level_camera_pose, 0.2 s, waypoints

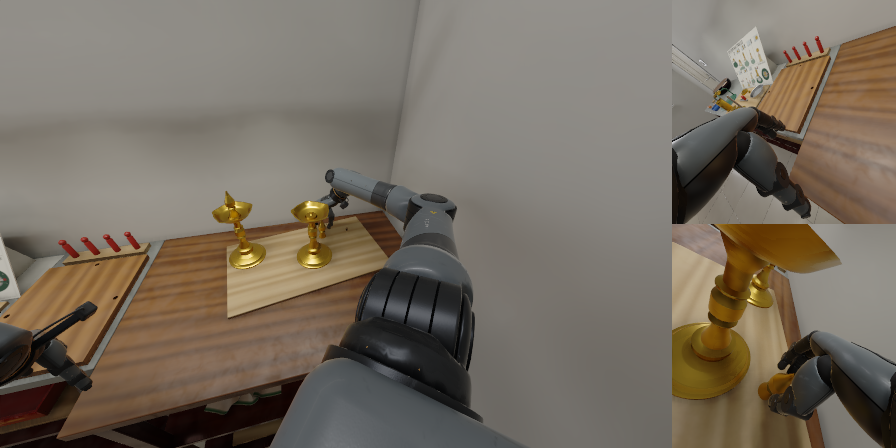R -56 547 702, 0 100 0, -98 0 22, 39, tips 16 19 123, 26 74 125, 6 74 124, -13 40 67. L -496 461 164, 0 100 0, 91 0 -42, 96, tips 17 13 122, 29 -106 123, 6 -107 125, -18 -107 121. Base. Head -65 38. Camera 620, 0 61 79, 100 0 0
R486637425500600500402500522039t500500500i500500500m500500500r500500500 L376615291500600500591500458096t500500500i500500500m500500500r500500500 B500500500 E500500

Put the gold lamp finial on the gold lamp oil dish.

R486639425501600500402501522017t500512500i499488500m500489500r500500498 E502501
